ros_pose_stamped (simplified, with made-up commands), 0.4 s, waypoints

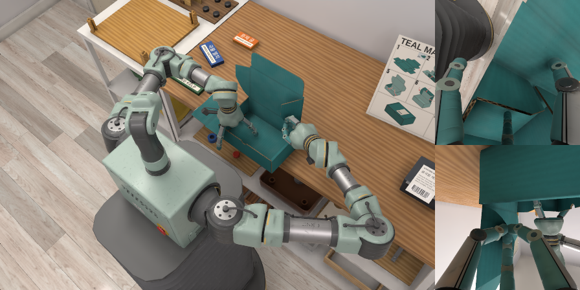R 475 -92 127, 35 83 -43, -72 53 44, 0, tips 0 -6 146, 5 4 147, -6 3 146. L 396 97 12, 5 0 -100, 49 87 2, 142, tips 0 83 146, 72 -42 147, -71 -41 147. Base. Camera -248 -616 1346, 35 45 -83, 67 -74 -12
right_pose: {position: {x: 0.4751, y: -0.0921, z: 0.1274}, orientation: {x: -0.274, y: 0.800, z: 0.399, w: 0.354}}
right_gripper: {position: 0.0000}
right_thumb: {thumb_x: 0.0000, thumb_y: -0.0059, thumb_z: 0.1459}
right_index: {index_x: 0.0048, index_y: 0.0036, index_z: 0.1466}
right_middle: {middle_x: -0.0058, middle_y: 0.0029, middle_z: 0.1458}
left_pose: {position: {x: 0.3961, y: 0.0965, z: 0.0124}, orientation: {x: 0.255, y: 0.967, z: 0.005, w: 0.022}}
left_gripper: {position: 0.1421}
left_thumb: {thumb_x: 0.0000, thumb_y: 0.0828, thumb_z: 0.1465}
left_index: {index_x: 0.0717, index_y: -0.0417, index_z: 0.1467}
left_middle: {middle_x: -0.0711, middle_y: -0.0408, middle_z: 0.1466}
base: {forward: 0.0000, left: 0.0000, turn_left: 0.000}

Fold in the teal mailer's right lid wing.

right_pose: {position: {x: 0.4888, y: -0.0731, z: 0.1285}, orientation: {x: -0.173, y: 0.825, z: 0.357, w: 0.401}}
right_gripper: {position: 0.0390}
right_thumb: {thumb_x: 0.0000, thumb_y: 0.0213, thumb_z: 0.1273}
right_index: {index_x: -0.0285, index_y: -0.0163, index_z: 0.1164}
right_middle: {middle_x: 0.0247, middle_y: -0.0149, middle_z: 0.1170}
left_pose: {position: {x: 0.3938, y: 0.0969, z: 0.0012}, orientation: {x: 0.257, y: 0.966, z: 0.000, w: 0.002}}
left_gripper: {position: 0.1334}
left_thumb: {thumb_x: 0.0000, thumb_y: 0.0739, thumb_z: 0.1493}
left_index: {index_x: 0.0705, index_y: -0.0409, index_z: 0.1470}
left_middle: {middle_x: -0.0666, middle_y: -0.0391, middle_z: 0.1486}
base: {forward: 0.0000, left: 0.0001, turn_left: 0.000}
